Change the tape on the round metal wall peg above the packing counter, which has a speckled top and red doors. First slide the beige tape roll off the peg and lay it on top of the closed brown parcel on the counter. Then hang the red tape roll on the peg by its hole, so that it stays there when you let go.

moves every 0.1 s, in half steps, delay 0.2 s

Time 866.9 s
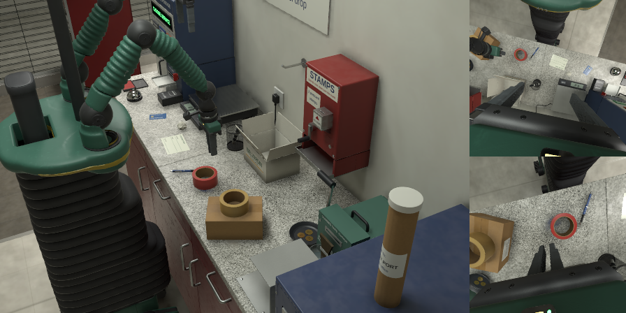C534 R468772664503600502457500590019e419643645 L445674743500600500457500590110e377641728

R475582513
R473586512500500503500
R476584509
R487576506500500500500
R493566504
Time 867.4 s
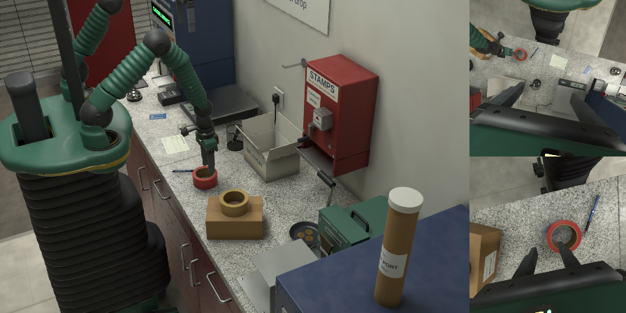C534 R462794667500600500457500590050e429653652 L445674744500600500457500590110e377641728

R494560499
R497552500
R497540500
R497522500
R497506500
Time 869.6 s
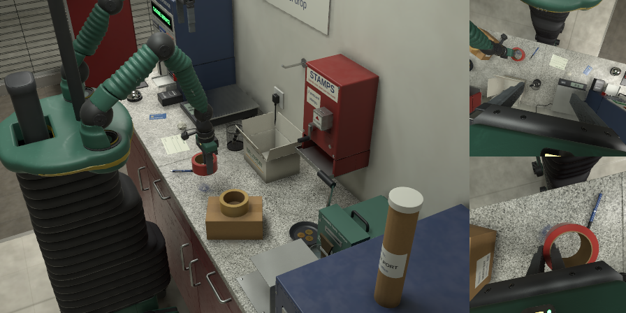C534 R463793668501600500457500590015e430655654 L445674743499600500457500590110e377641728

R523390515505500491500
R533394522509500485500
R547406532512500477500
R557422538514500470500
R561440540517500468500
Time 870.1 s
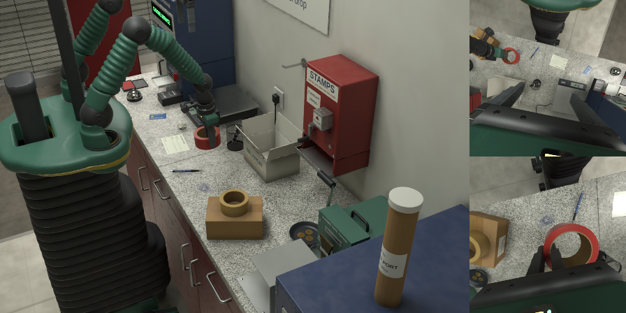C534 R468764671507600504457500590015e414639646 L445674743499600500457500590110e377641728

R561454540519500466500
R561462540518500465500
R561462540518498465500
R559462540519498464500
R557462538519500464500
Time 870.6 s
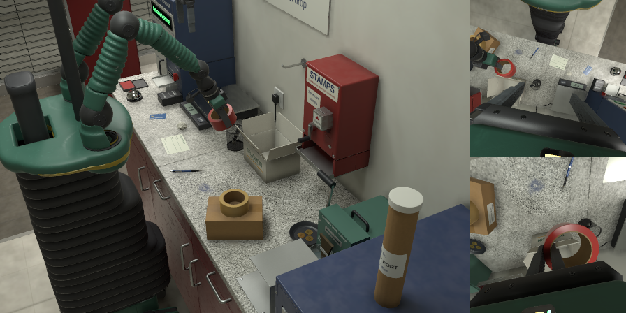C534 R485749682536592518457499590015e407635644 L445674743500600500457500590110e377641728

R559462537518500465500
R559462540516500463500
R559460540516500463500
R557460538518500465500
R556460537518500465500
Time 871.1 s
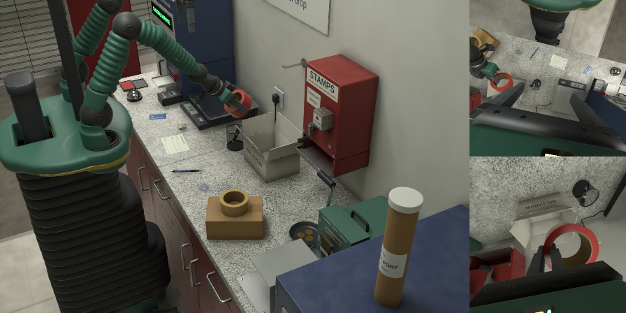C534 R502740692563571532456499590015e409636645 L445674743500600500457500590110e377641728

R555460535516500463500
R555460535516500463500
R556458537519502464500
R554458538519502464500
R552460535516500463500
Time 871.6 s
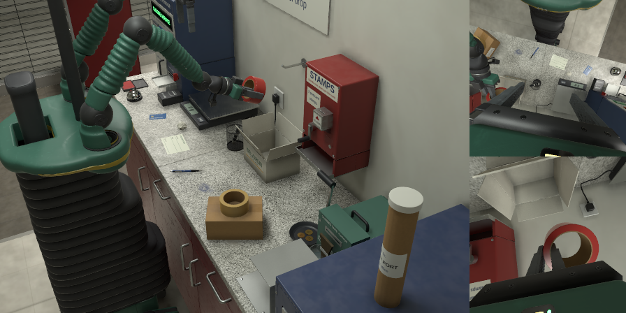C534 R518729703581542540456500590015e417642650 L445674743500600500457500590110e377641728

R548462530515500467500
R543466527514502470500
R532472520511502476500
R520480515507500484500
R508488506505500491500
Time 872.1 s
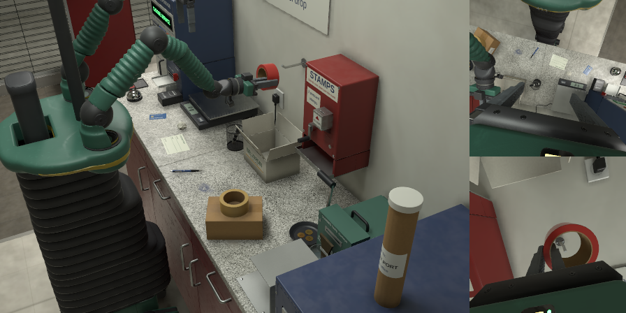C534 R533719712590509543457500590015e427654657 L445674744500600500457500590110e377641728

hold
R496496501
hold
R500496500
R515496506
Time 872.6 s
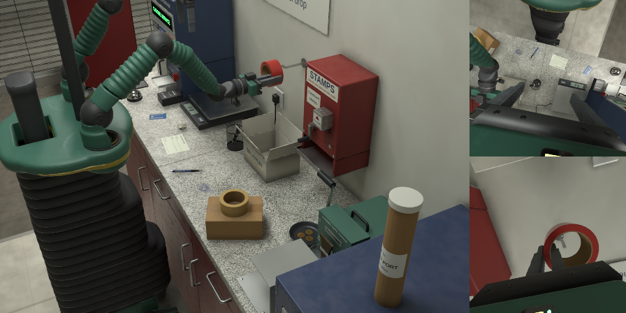C534 R536717714590500543457500590015e430658659 L445674744500600500457500590110e377641728

R533496515
R547498523
R557498528
R560498529
R560498529
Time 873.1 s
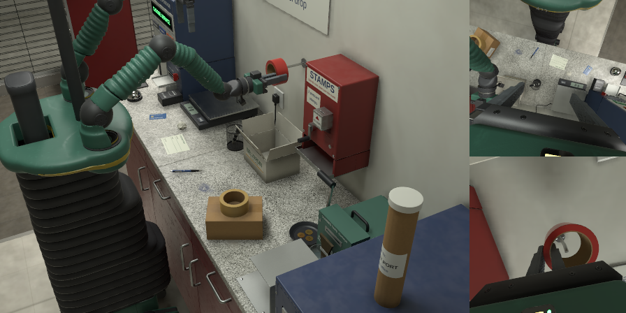C534 R543717717590500543457500590015e432662660 L445674743500600500457500590110e377641728

R553504527
R543510521
R526520513
R508524504500500500531
R498514501
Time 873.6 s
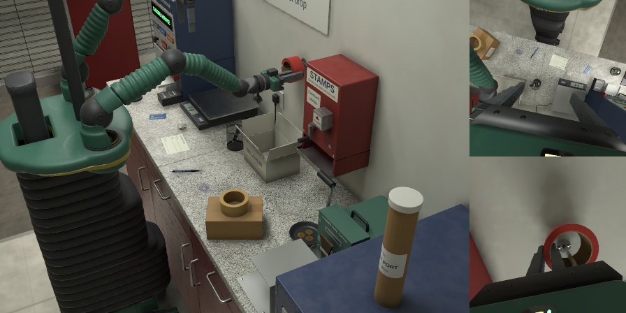C534 R559719725590500543457500590015e439677664 L445674744500600500457500590110e377641728

hold
hold
hold
R499498498
hold
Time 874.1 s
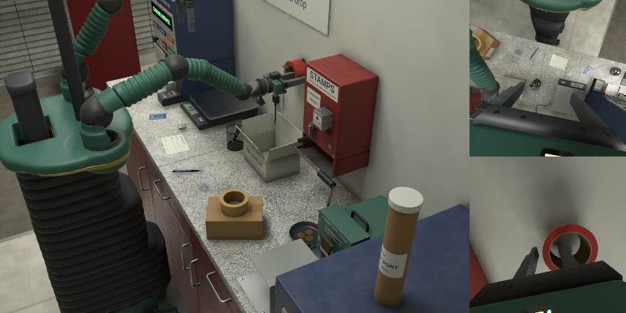C534 R561723726590500543457500590046e440681664 L445674743500600500457500590110e377641728

hold
hold
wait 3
R496494498
hold
R496496498
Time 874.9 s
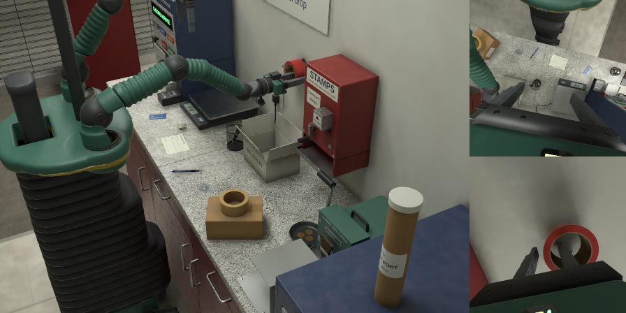C534 R561723726590500543457500590046e440681664 L445674744500600500457500590110e377641728

hold
hold
R477496491
R456496481500500500505
R438494471
R421494464500500500529
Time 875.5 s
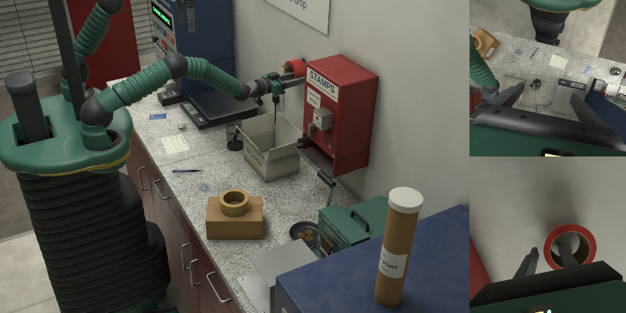C534 R558723724590500543457500590046e440679664 L446674744499600500457500590110e377641728

R409496458
R405496456500500500535
R412496458
R422498465500500500519
R439498473
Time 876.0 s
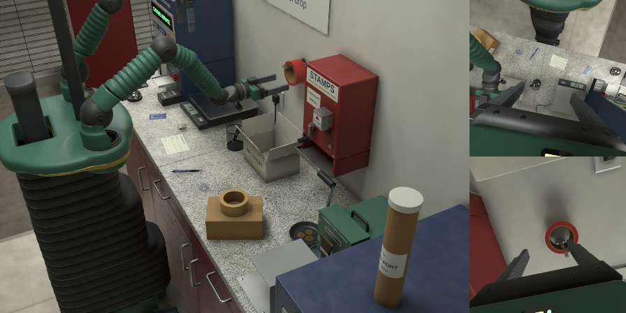C534 R536723714590500543457500590098e432662660 L445674743500600500457500590110e377641728

R458498480
R478498489
R492496496
hold
hold
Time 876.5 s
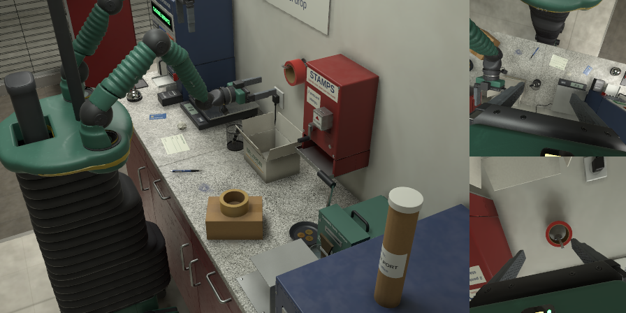C534 R524723708590501543457500590110e428655658 L445674743500600500457500590110e377641728

hold
hold
hold
R497498500
hold
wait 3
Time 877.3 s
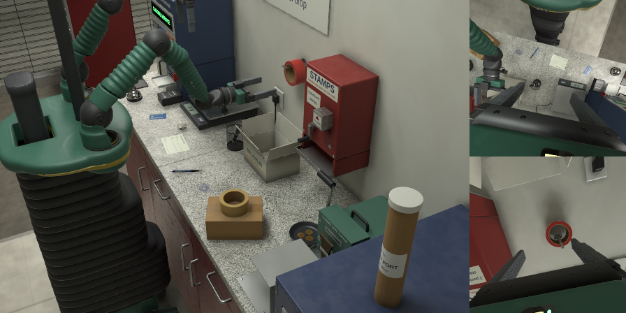C534 R524723708590501543457500590110e428655658 L445674744500600500457500590110e377641728

hold
hold
hold
hold
hold
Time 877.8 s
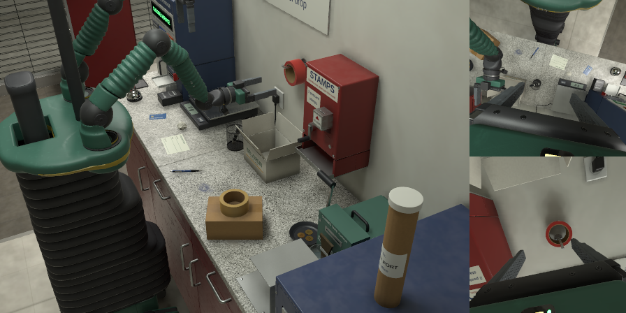C534 R524723708590501543457500590110e428655658 L445674744500600500457500590110e377641728

hold
hold
hold
hold
hold
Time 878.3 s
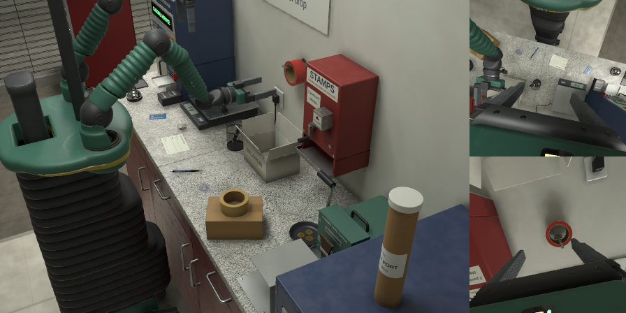C534 R524723708590501543457500590110e428655658 L445674744500600500457500590110e377641728

done
